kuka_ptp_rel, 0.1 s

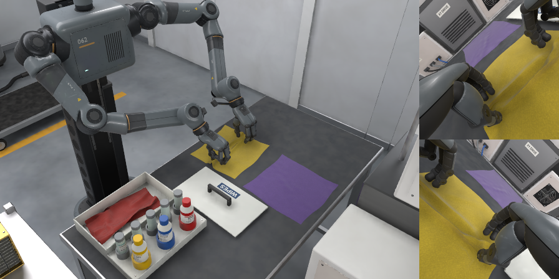R joints 47 -1 -76 67 6 -61 73, 530 205 19, 6 2 -100, 94 32 7, 28, tips 17 20 124, 25 64 125, 6 64 124, -13 40 66. L joints 14 84 -61 107 7 -24 84, 502 372 18, 5 -1 -100, -100 2 -5, 33, tips 18 -16 124, 25 -67 125, 6 -64 125, -13 -40 67. Torso joints 731. Base. Camera 1355 -593 1039, -58 52 -63, 67 74 0

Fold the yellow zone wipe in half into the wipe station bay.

R: PTP_REL {A1 -0.12, A2 0.18, A3 0.01, A4 0.41, A5 -0.08, A6 -0.21, A7 0.00}
R: GRIP(18.1)
R: SET_thumb({thumb_x -0.4, thumb_y 1.2, thumb_z 0.1})
R: SET_index({index_x -0.2, index_y -1.9, index_z 0.0})
R: SET_middle({middle_x 0.0, middle_y -1.6, middle_z 0.0})
L: PTP_REL {A1 -0.10, A2 -0.03, A3 0.05, A4 -0.07, A5 -0.09, A6 0.07, A7 0.04}
L: GRIP(21.4)
L: SET_thumb({thumb_x 0.0, thumb_y -1.4, thumb_z 0.1})
L: SET_index({index_x -0.2, index_y 2.0, index_z 0.0})
L: SET_middle({middle_x 0.0, middle_y 1.6, middle_z 0.0})
